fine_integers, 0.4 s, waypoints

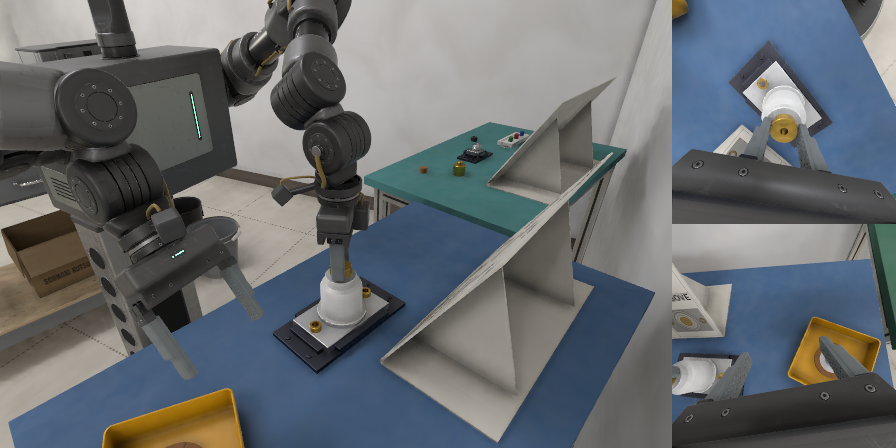R 542 -265 167, 60 -1 -80, -1 -100 0, 94. L 552 -24 122, 0 0 -100, -38 92 0, 35. Base. Camera 842 -475 510, -48 72 -50, 84 54 -3
54197,-26543,16731,29715,-114,9999,9404,55170,-2423,12158,6128,-30798,2,3515,0,0,0

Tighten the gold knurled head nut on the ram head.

54188,-26547,16733,29713,-113,10002,9404,55208,-2454,12260,6128,-30797,-1,4615,2,0,-1
